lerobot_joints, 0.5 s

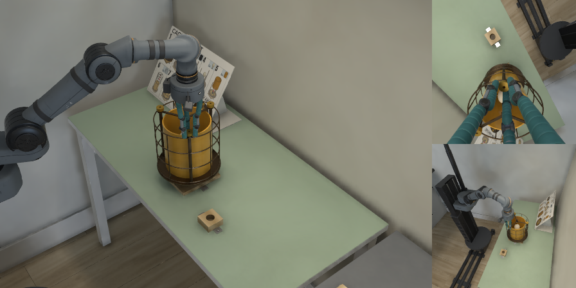R joints 27 -10 48 51 -29 98 -148, 651 -208 272, 0 2 -100, -98 -18 0, 25. Torso joints 783. Base. Camera -99 -1360 1333, 46 62 -63, 80 -60 -1
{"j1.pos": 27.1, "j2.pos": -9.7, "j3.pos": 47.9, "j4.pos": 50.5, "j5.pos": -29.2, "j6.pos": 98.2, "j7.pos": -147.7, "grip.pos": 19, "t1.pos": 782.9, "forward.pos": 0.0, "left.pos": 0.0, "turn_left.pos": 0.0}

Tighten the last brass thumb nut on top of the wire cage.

{"j1.pos": 26.4, "j2.pos": -8.8, "j3.pos": 47.8, "j4.pos": 50.9, "j5.pos": -28.9, "j6.pos": 98.1, "j7.pos": -140.8, "grip.pos": 11, "t1.pos": 783.0, "forward.pos": 0.0, "left.pos": 0.1, "turn_left.pos": 0.0}
